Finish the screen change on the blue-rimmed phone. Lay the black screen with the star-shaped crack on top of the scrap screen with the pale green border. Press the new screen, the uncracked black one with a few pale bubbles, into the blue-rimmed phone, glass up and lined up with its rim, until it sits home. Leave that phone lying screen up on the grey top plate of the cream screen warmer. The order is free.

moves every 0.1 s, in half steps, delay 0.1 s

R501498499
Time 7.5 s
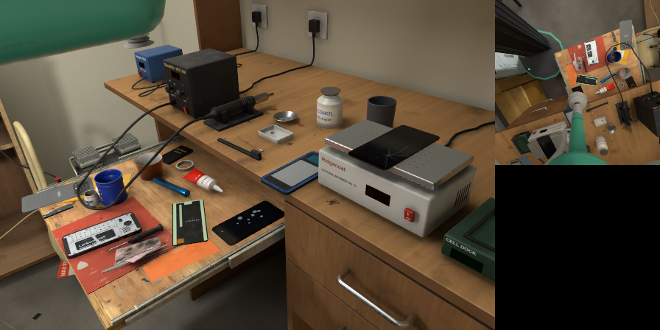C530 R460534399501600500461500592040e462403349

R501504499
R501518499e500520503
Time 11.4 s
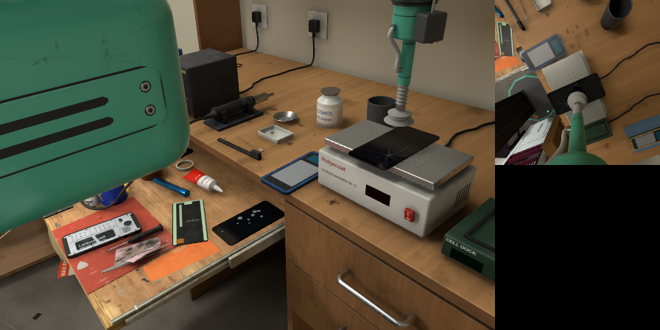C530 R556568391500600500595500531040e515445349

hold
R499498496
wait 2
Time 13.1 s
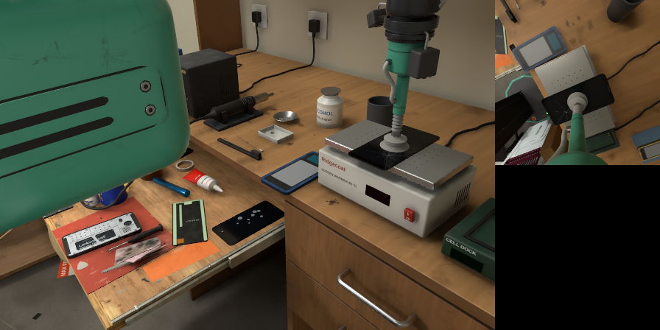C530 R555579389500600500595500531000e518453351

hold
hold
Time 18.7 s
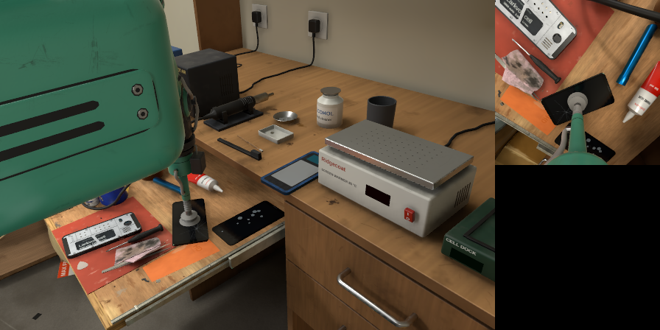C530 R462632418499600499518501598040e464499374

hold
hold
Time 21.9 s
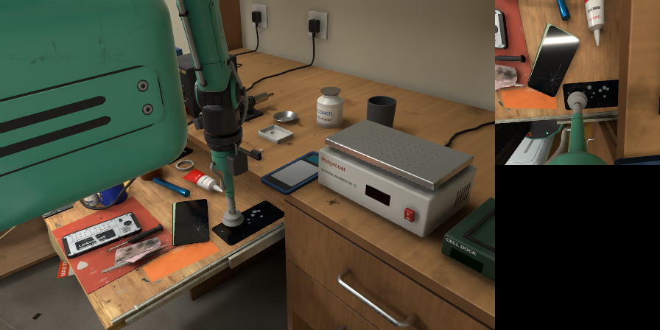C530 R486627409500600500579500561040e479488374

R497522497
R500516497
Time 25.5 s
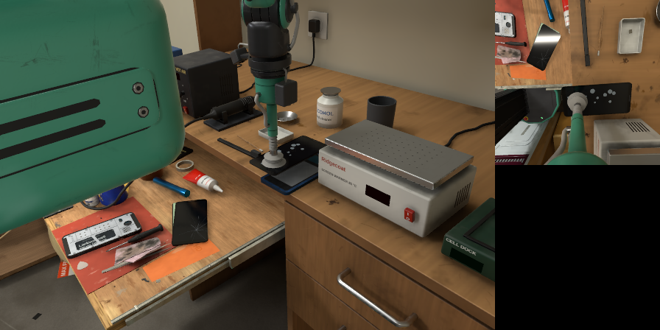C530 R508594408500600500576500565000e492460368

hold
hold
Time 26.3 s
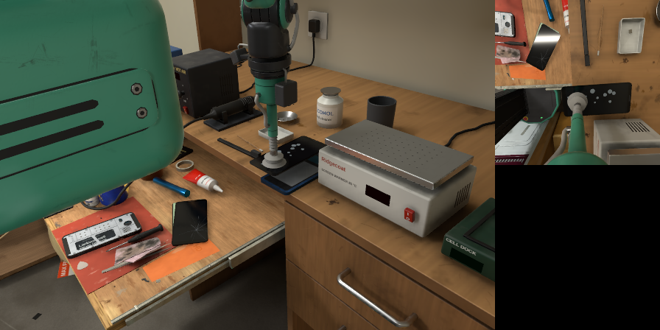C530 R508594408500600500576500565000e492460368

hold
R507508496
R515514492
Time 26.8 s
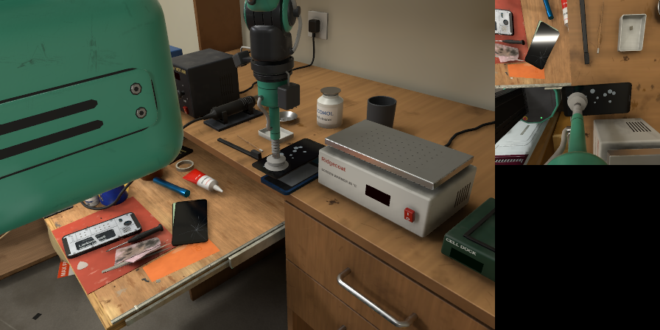C530 R510596407500600500576500565000e494462368

R519522491
R514516495
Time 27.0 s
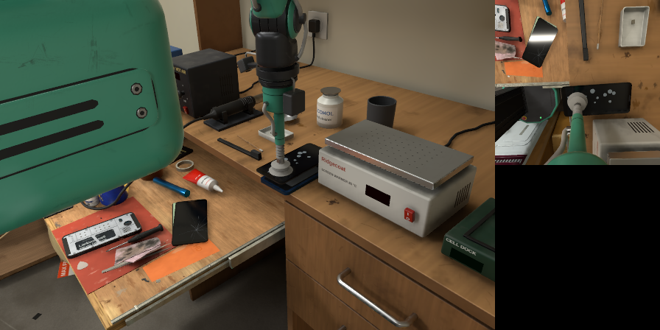C530 R512599406500600500576500565000e496464367

R506514497
R503510500
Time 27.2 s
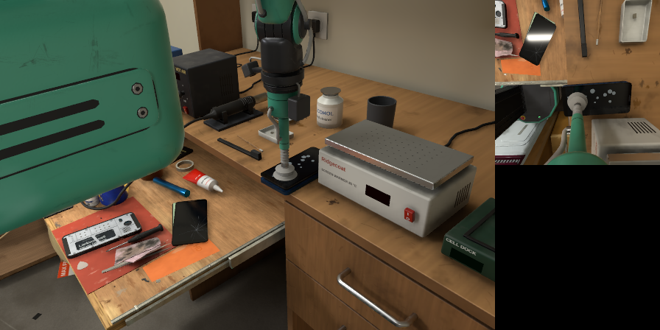C530 R513600405500600500576500565000e496466367

R501508501
R501510501
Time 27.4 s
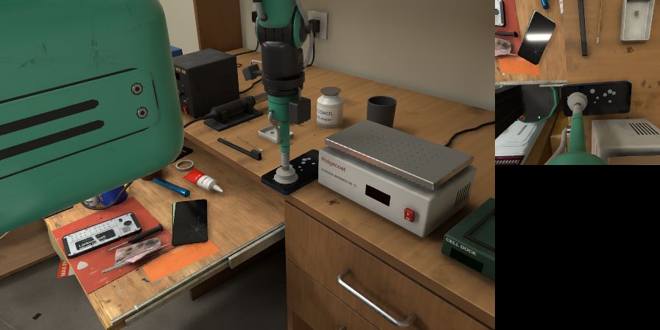C530 R513601406500600500576500565000e496466368

R501510501
R503514500
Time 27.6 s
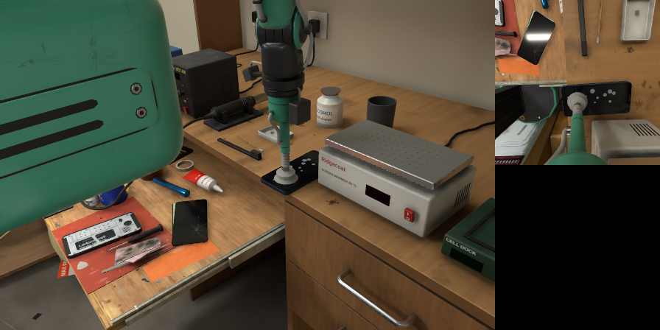C530 R513601406500600500576500565000e496467368

R501516499
R500520497
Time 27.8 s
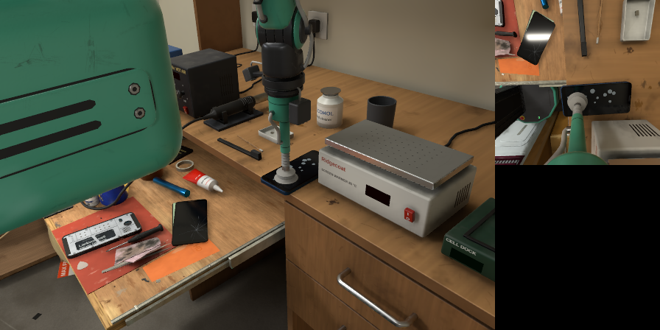C530 R513601406500600500576500565000e496467368

hold
hold
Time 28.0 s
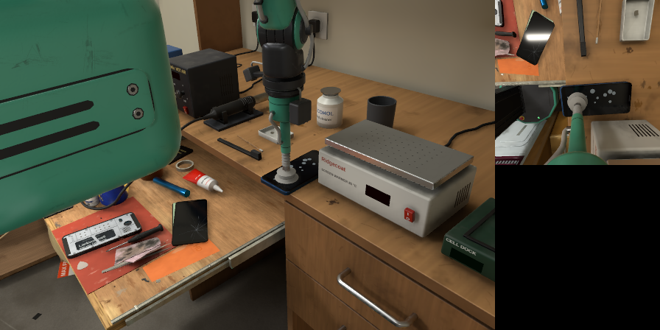C530 R513602406500600500576500565000e496467368

hold
R497516497
R496512498
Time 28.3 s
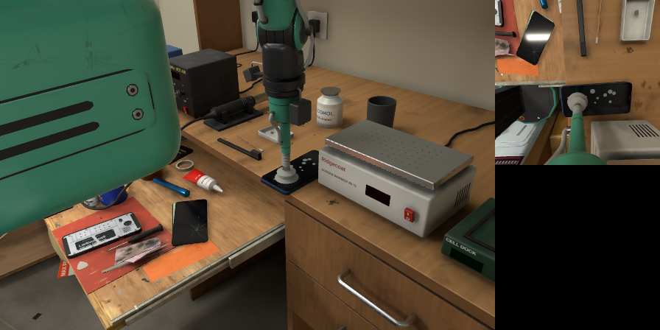C530 R513602406500600500576500565000e496467368

hold
R499510499
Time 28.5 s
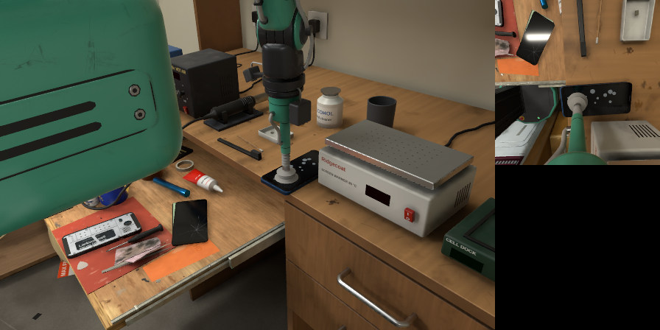C530 R513602406500600500576500565000e496467368

R501510499
R503510497
R503510495
R502510493
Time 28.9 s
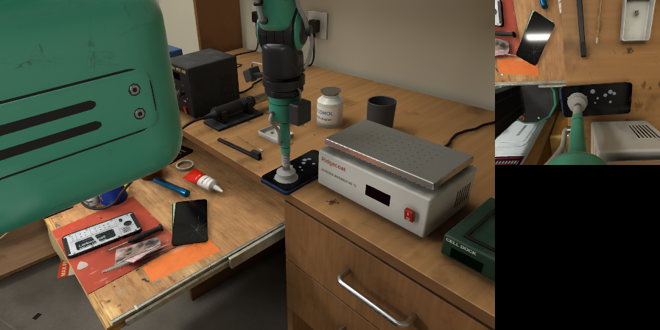C530 R513602406500600500576500565000e496468368

R500510492
R498510491
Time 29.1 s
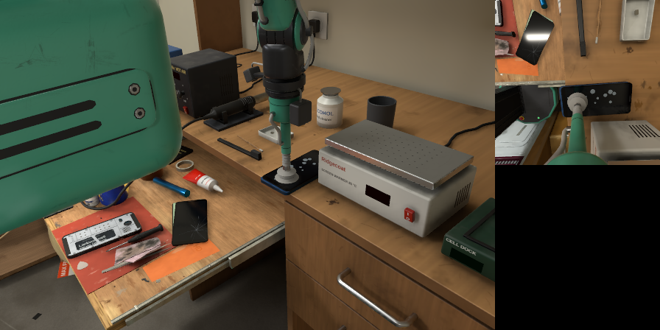C530 R514602406500600500576500565000e496467368

R495510494
hold
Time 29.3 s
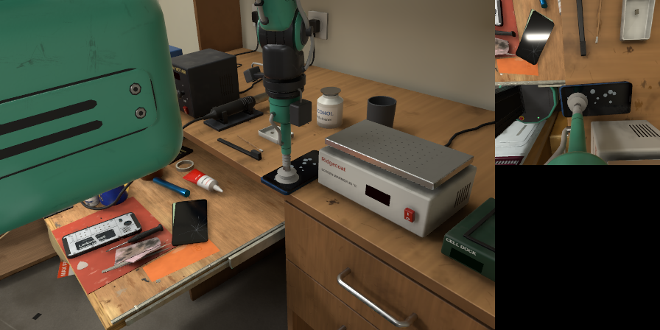C530 R514602406500600500576500565000e496467368

R496508498
R497508500
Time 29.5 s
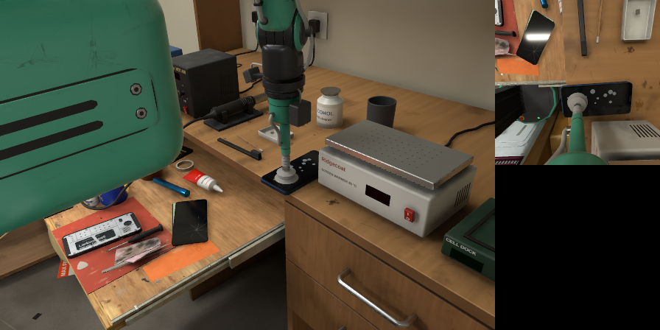C530 R513602406500600500576500565000e496467368

R499508499
R501508499
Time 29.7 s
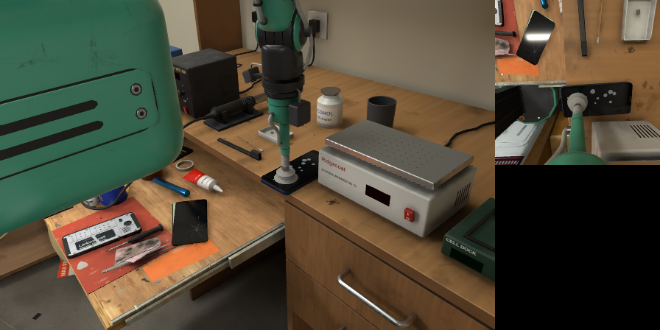C530 R513602406500600500576500565000e496467368

R503508497
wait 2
R497508500
R494510500
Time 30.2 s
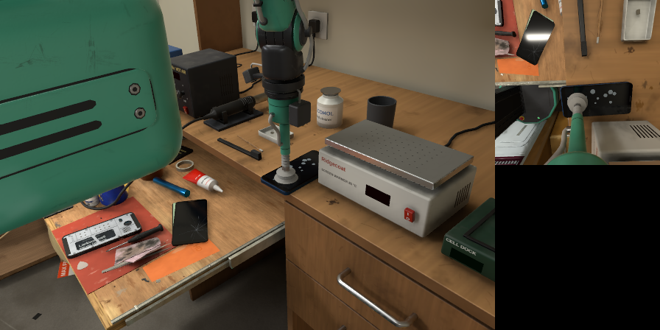C530 R513602406500600500576500565000e496467368

R497510503
R501510501
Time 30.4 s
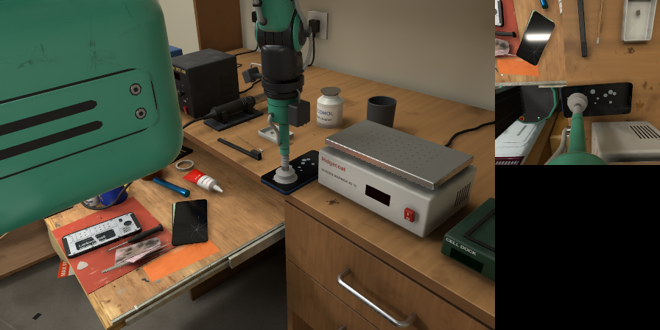C530 R513602406500600500576500565000e496468368

R504508502
R507508499
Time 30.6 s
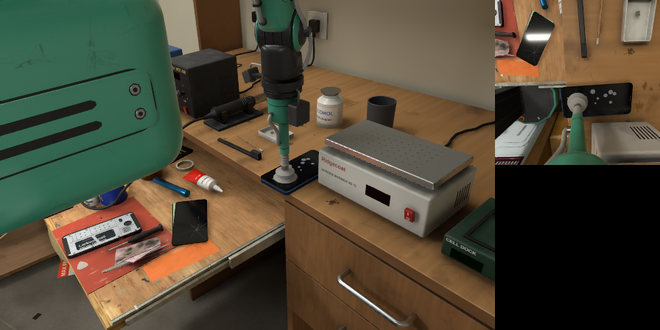C530 R513602406500600500576500565000e496468368

R507508496
R505508493
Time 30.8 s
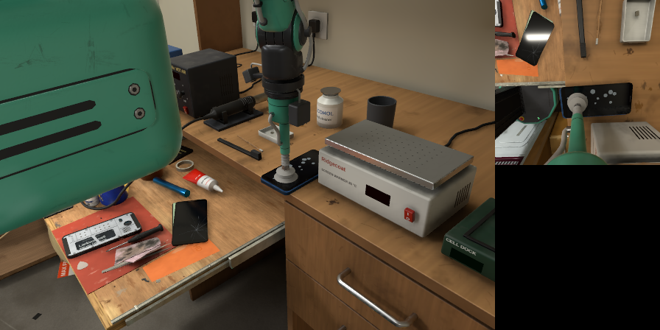C530 R514602407500600500576500565000e496468368

R503508492
R501508489
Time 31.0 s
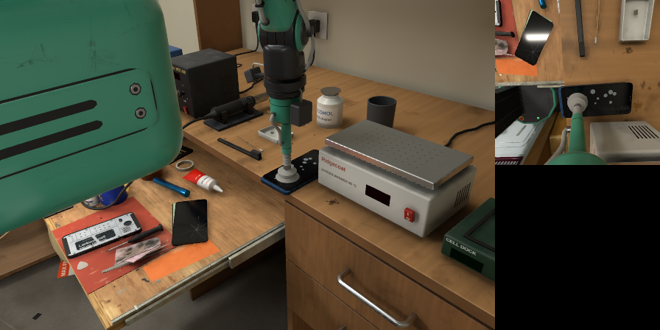C530 R514602406500600500576500565000e497468368

R499508490
R496508490
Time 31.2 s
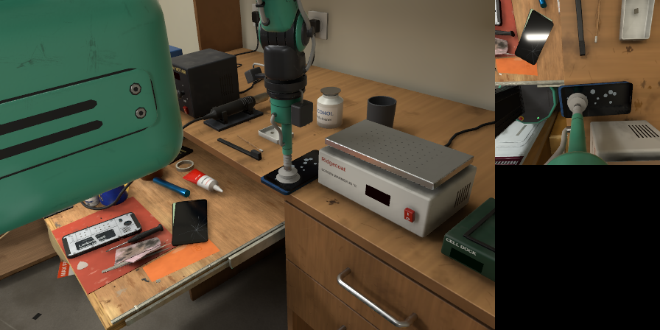C530 R514602406500600500576500565000e497468368

R495508494
R493508495
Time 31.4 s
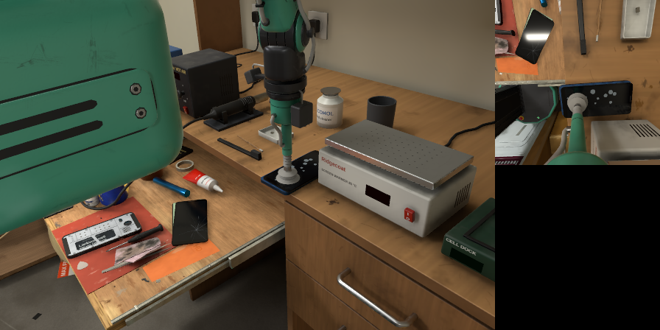C530 R514602405500600500576500565000e496467367

R493508498
R493508501
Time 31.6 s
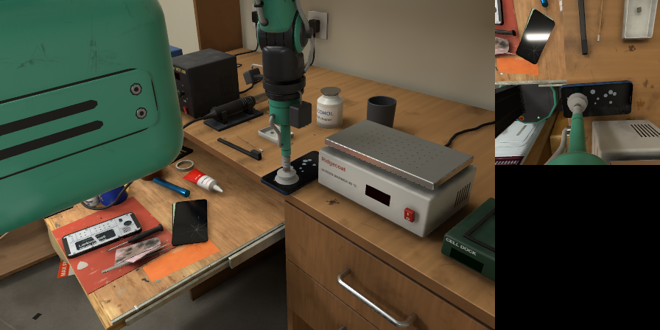C530 R513602405500600500576500565000e496467368

R496508504
R498506504
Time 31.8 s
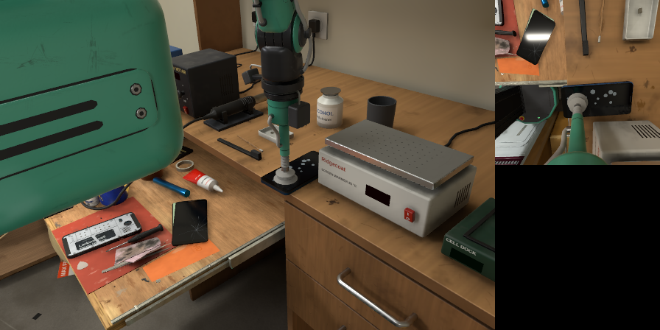C530 R513603405500600500576500565000e496467368

R504506502
R507506499
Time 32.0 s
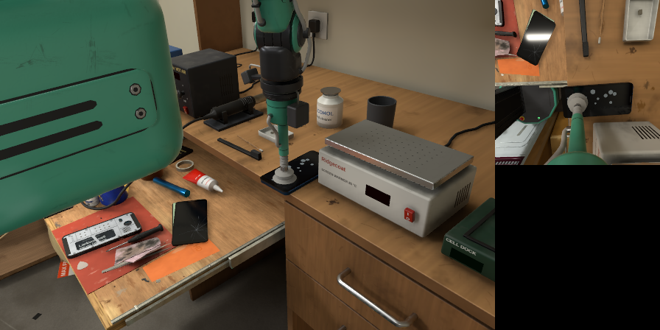C530 R512603406500600500576500565000e496468368

hold
hold
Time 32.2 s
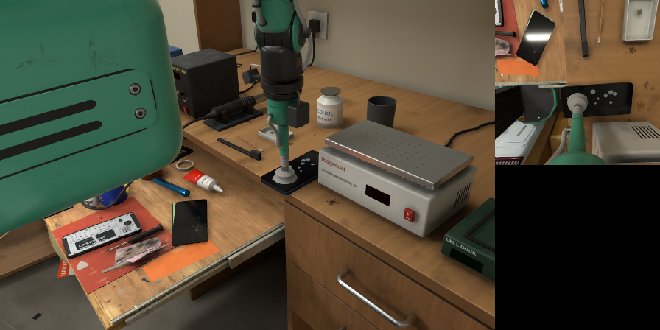C530 R513603406500600500576500565000e496468368

hold
R503500500
R503494500
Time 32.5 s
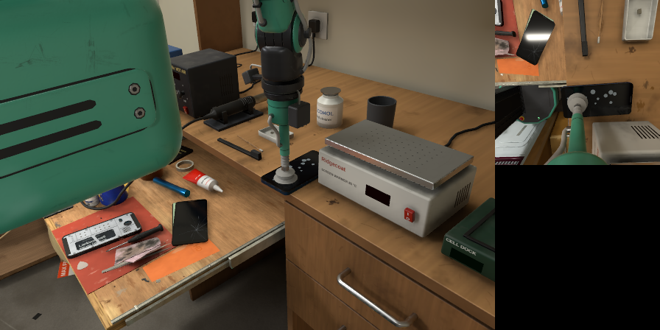C530 R513603406500600500576500565000e496468368

R503486500
R503476503
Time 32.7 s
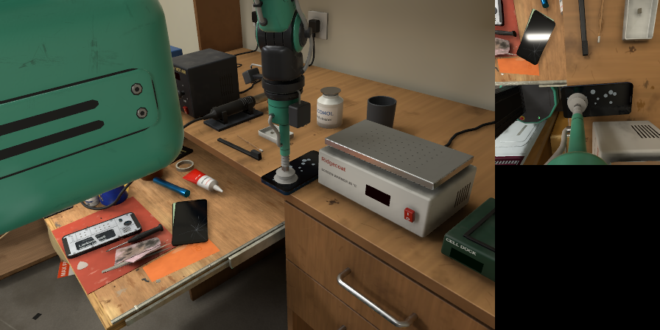C530 R513601405500600500576500565000e496466367

R501468501
R501462501
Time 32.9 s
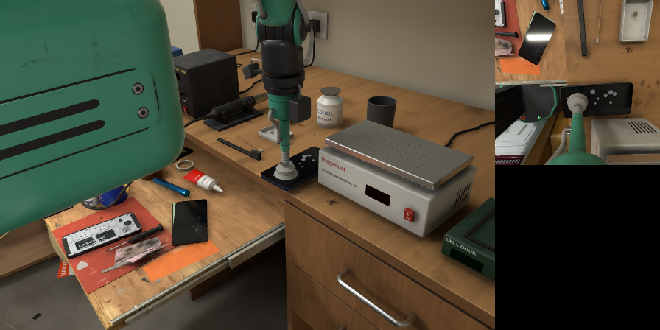C530 R513598406500600500576500565000e496463367

R503462500
R503466500
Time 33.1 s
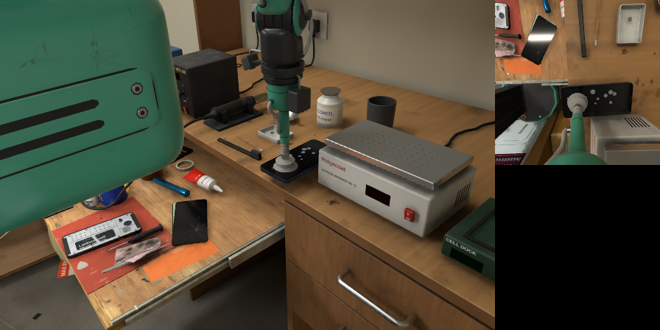C530 R513594406500600500576500565000e495460366

R503478500
R501490501
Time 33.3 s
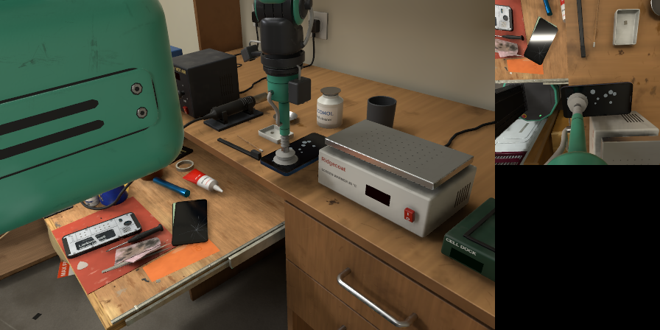C530 R513591406500600500576500565000e495458366

R501496501
hold
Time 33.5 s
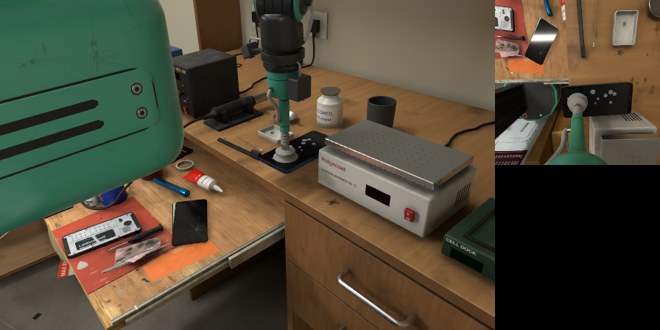C530 R513591405500600500576500565000e495457366

hold
hold
R498490507506500497500
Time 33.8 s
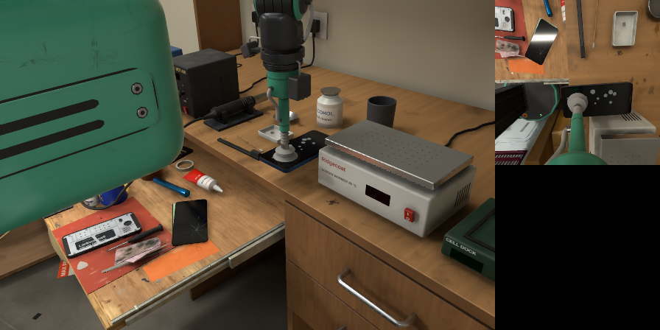C530 R513591406500600500576500565000e495457366

R494478514515502492500
R489462521529512487500
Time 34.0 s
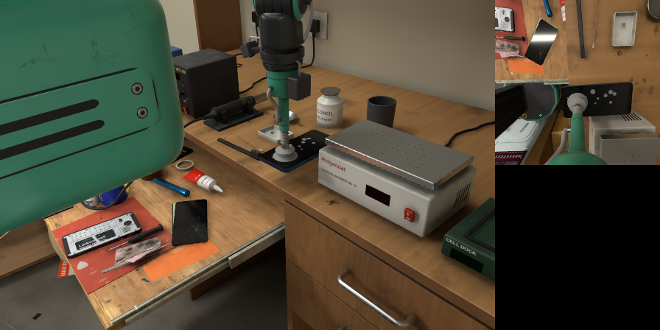C530 R513590407501600503576497565000e494454365

R490452525542524487500
R502446523550532490500
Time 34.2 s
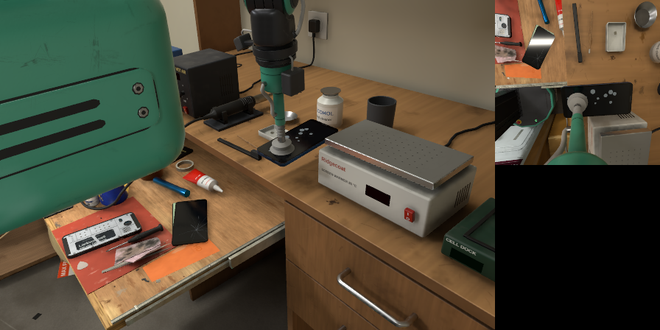C530 R511585409507599515579485559000e491448362

R513446518550534493500
R528448510550538496500
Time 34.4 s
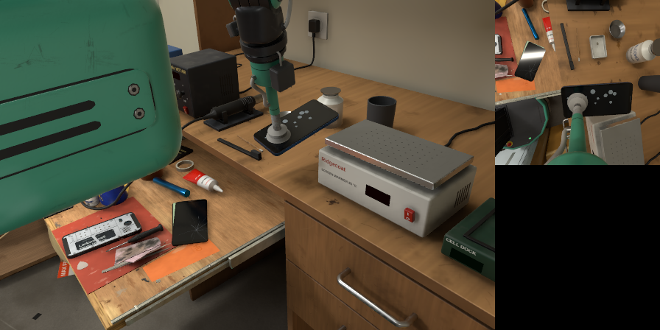C530 R511581410512595528583475549000e490445360

R541452501550540498500
R549462491544542504500
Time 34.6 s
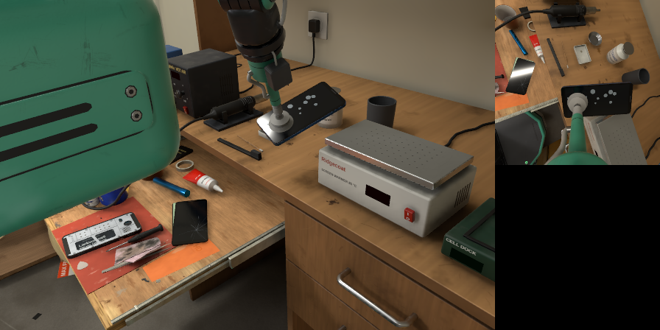C530 R514574411520587546590465527000e491440355

R555470486535546509500
R561476481526550517500
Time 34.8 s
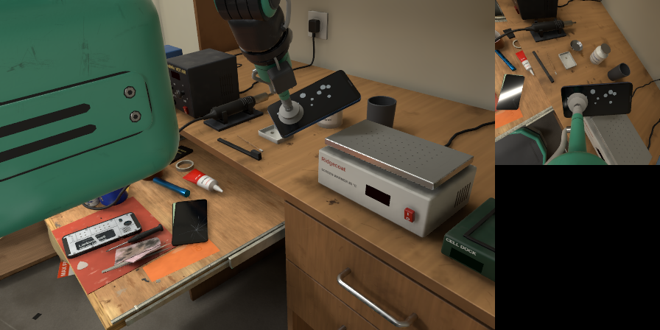C530 R519570409526579555593465507000e493440353

R565482477517552522500
R565492474504550529500
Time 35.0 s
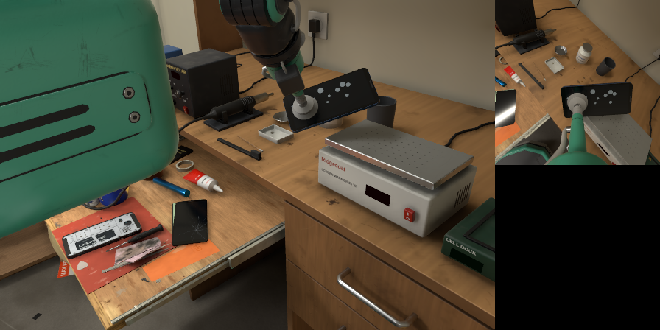C530 R526567407531576557595472486000e496439351

R564498475494548532500
R559504479484546536500
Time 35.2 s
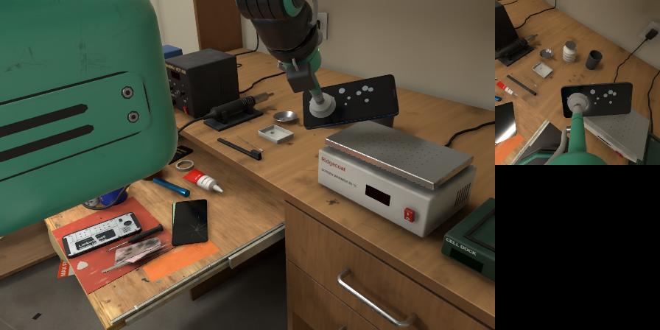C530 R533567404532580551593483468000e499437349

R555510480477544537500
R549518483471540537500
